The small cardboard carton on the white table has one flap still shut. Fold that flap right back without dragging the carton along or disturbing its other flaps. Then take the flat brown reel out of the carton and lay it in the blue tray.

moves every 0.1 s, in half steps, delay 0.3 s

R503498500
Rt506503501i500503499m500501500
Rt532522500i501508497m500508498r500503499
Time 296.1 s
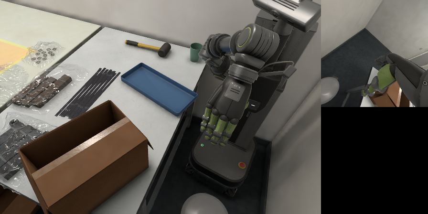C549 R545608329500600500447500415083t516498613i525600610m507602614r489602610l471598591e552608414

Rt551547488i502520488m499521491r498513494l497504498
Rt546568470i503526481m499527486r496521487l494508495
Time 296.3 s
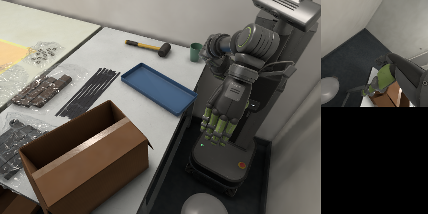C549 R545608329500600500447500415083t516498613i525600610m507602614r489602610l471598591e552608414

Rt514574458i503524481m498525484r494525481l490513489
Rt490555466i502514486m499515489l490513487
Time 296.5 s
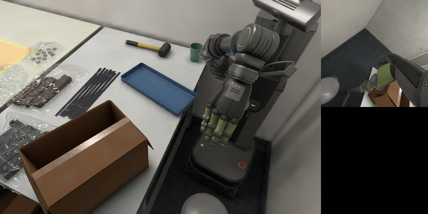C549 R545608329500600500447500415082t535508615i525605608m507607613r488603609l471598591e552608414

Ri501504496m499510491r497511490l494506494
Rt487512493m500505495r498506494l497502497
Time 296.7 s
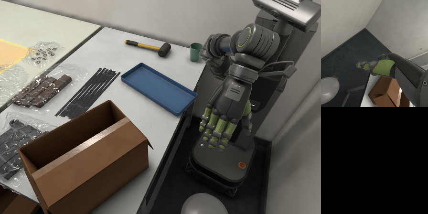C549 R545608329500600500447500415057t572549597i527621598m506625604r486616603l467602588e552608414

Rt495504498i499485508m500494504r499501499l499500499
Rt501499501i498467509m500472512r501484508l501493505
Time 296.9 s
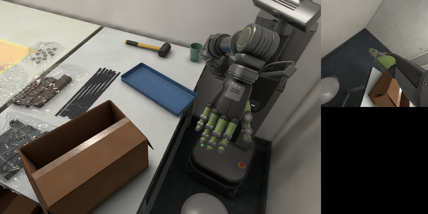C549 R545608329500600500447500415030t565586573i528629590m505635597r483627594l460611580e552608414

Rt504496502i498459502m500457508r503463510l503478508
Rt503496502i498469495m500459499r503456501l505466503
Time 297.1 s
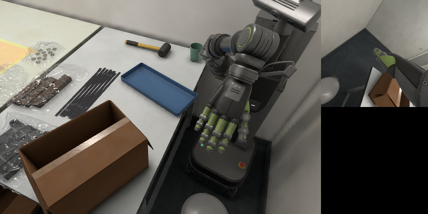C549 R545608329500600500447500415025t558592570i528627592m505638594r482630591l459610580e552608414

Rt503496503i499485494m500474494r502469496l504469497
Ri500495497l502483494
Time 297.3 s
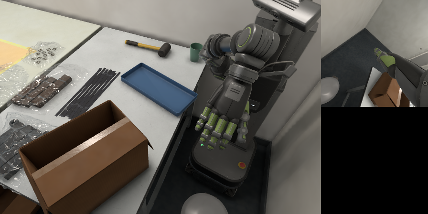C549 R545608329500600500448500415005t558591570i527604601m505620604r483620598l460606584e552608414

Ri500498499r500495497
Rr500497498l501497498
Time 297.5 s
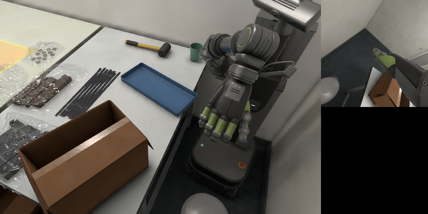C549 R545608329500600500447500415000t560589572i526584596m505592602r485589599l464582589e552608414

R497500500499500501500l501498498
R482498498497504505500
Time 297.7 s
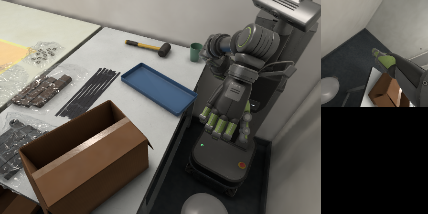C549 R545608329500600500447500415000t561587573i526582595m505586600r485582597l464572584e552608414

R453496496492508512500
R420494494489512521500e483498517
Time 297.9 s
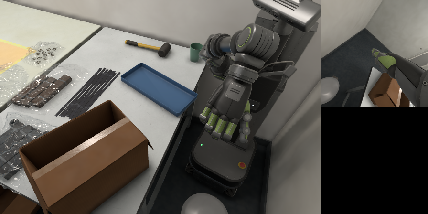C549 R545608329500600500448500415000t562587574i526581595m505586600r485580595l465571583e552608414

R384494496486516529500e477498526
R358494503484518536500e471498531
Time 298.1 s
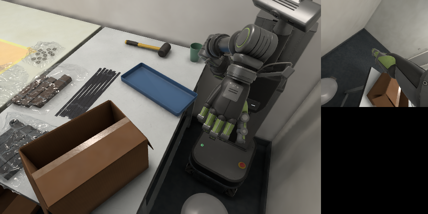C549 R542608328498600499446498416000t562587574i526581595m505585600r485579595l465570582e552608414

R333496515486518542500e465504536
R313500531490518549500e462506542
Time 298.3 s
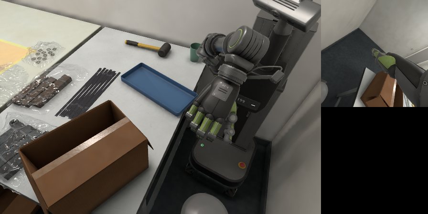C549 R532607328490599495443490419000t562587574i526581595m505585600r485579595l465570582e550608416

R303508547494516551500e460508549
R309520563500512548500e459508553
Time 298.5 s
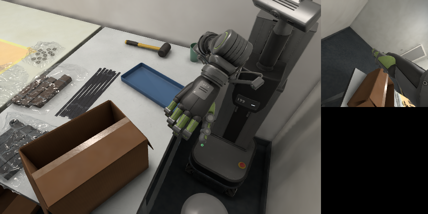C549 R517607328476597490440478423000t562587574i526581595m505585600r485579595l465570582e547608419

R317532575509510546500e460512554
R332546583513506542500e463514552
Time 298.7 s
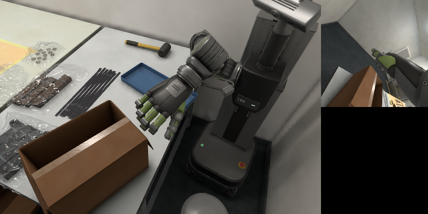C549 R496607331460591490440465428000t562587574i526581595m505585600r485579595l465570582e544609422

R355558584517502534500e467518551
R378566582518498527500e472518547
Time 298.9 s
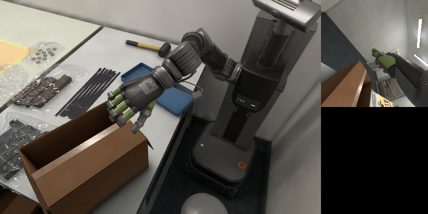C549 R476609337445583492443456430000t562587574i526581595m505585600r485579595l465570582e540610427

R402566574519496521500e478518541
R432558558516496515500e484516533
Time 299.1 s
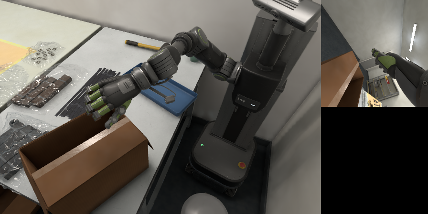C549 R459614346434575497448453429000t562587574i526581595m505585600r485579595l465570582e536611432

R456546544511496509500e489510523
R476528527507498505500
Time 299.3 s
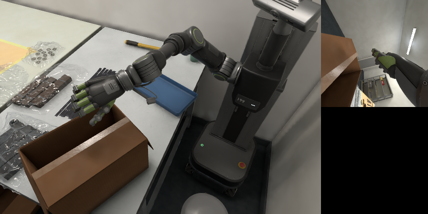C549 R447622354428570502453453425000t562587574i526581595m505585600r485579595l465570582e533613437

R492510512
hold
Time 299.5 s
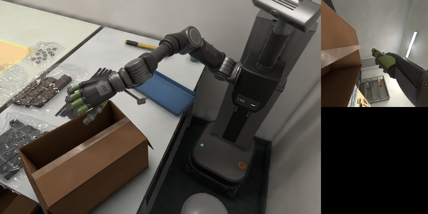C549 R440627360425566504457455422000t562587574i526581595m505585600r485579595l465570582e531615441

hold
hold
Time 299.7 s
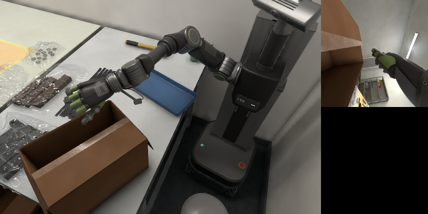C549 R438630362424565504458456421000t562587574i526581595m505585600r485579595l465570582e530615442

hold
hold
R506496500
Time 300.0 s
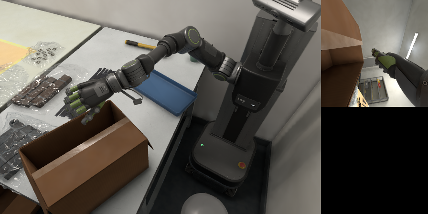C549 R438630362424565505457456421000t562587574i526581595m505585600r485579595l465570582e530615442

R506494500
hold
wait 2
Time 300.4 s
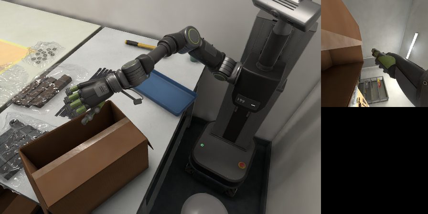C549 R438630362424565505457456421000t562587574i526581595m505585600r485579595l465570582e530615443

R503520500503490503500
R503542500505480503500
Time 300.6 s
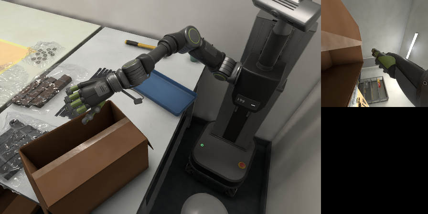C549 R438630362424565505457456421000t562587574i526581595m505585600r485579595l465570582e530615443

R504562502507472505500
R506566500507470505500
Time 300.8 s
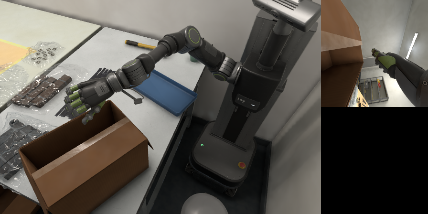C549 R438630362424565505457456421000t562587574i526581595m505585600r485579595l465570582e530615443

R507558499505476503500
R506542497503486503500
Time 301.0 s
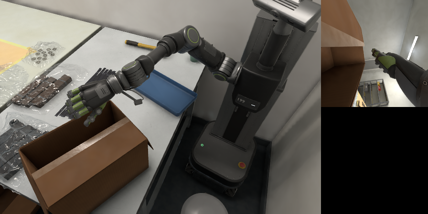C549 R438634362423564501463457417000t562587574i526581595m505585600r485579595l465570582e529616445

R507530493
R512522489
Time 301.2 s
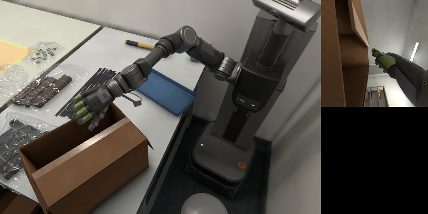C549 R438641362422563494473459413000t562587574i526581595m505585600r485579595l465570582e527619449

R517510483
R520500480
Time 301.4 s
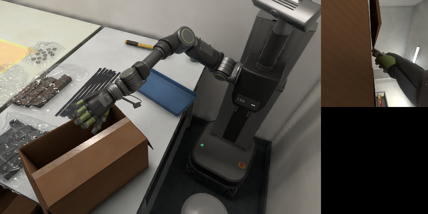C549 R439645361422562491478459411000t562587574i526581595m505585600r485579595l465570582e526621450

R518486484
R512472492499502499500
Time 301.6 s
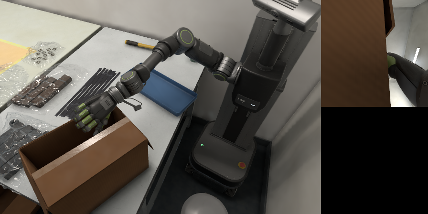C549 R439648360422562490479460411000t562587574i526581595m505585600r485579595l465570582e525622450

R510460496495504497500
R510454496492506497500
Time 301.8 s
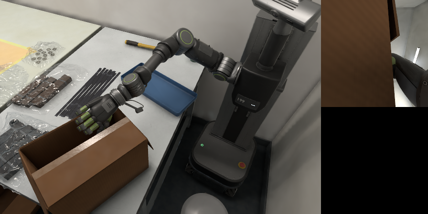C549 R441649358422562490479459411000t562587574i526581595m505585600r485579595l465570582e525622450

R515450492493506498500
R516448488493506498500
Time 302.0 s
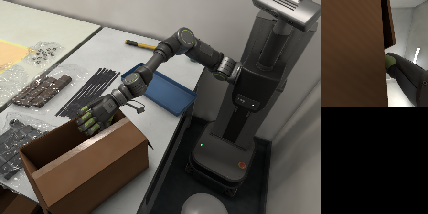C549 R442647357422562490479460411000t562587574i526581595m505585600r485579595l465570582e526620449

R521448484493506498500
R525450480493506498500
